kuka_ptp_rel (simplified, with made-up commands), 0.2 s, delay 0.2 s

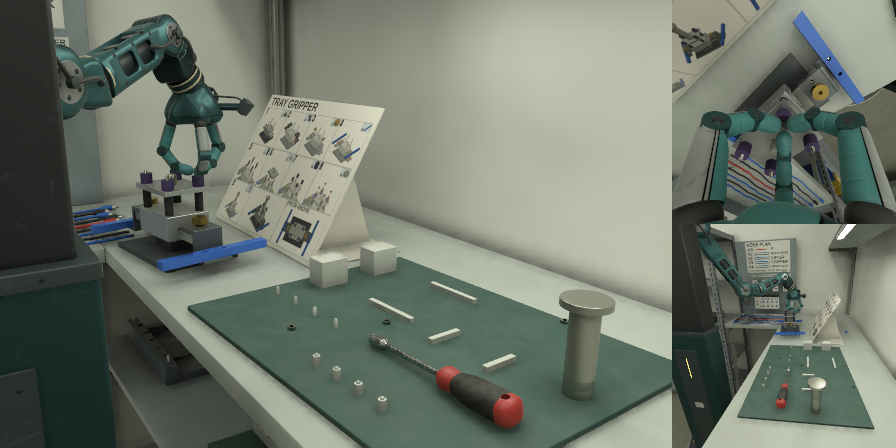R joints 51 25 85 -10 -71 -166, 385 -402 148, 0 0 -100, -42 91 0, 10, tips 0 -13 136, 11 7 137, -12 7 137. Torso joints 842. Base. Camera -711 -10 361, 82 -51 -26, -53 -85 0

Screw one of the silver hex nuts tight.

PTP_REL {A1 0.03, A2 0.11, A3 -0.24, A4 0.02, A5 0.10, A6 -0.01}
GRIP(1.9)
SET_thumb({thumb_x 0.0, thumb_y -0.2, thumb_z -0.2})
SET_index({index_x 1.3, index_y 1.2, index_z -0.1})
SET_middle({middle_x 1.6, middle_y -0.9, middle_z 0.1})
